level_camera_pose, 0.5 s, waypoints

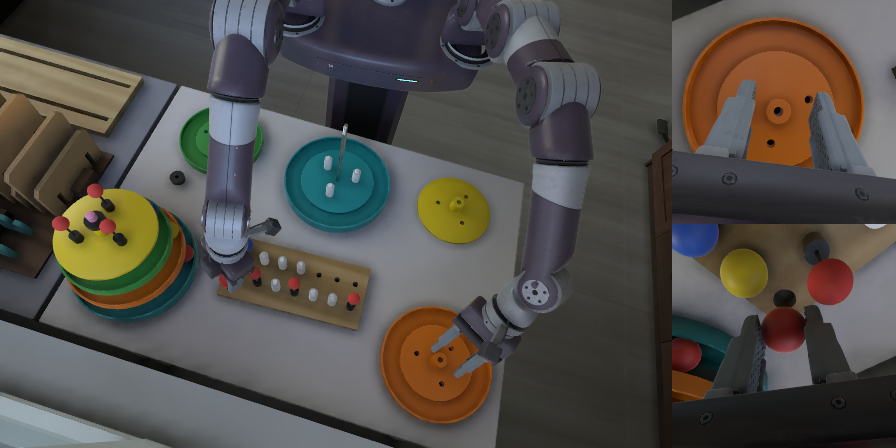R -150 823 269, -12 99 -11, 68 0 -73, 34. L 266 776 115, -39 86 -33, -64 0 76, 46. Base. Camera 887, 7 90 43, 100 -8 0
R462706317488599489568500427034 L566694279461586467436500576046 B500500500

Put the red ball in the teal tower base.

R458696357488599495541500409028
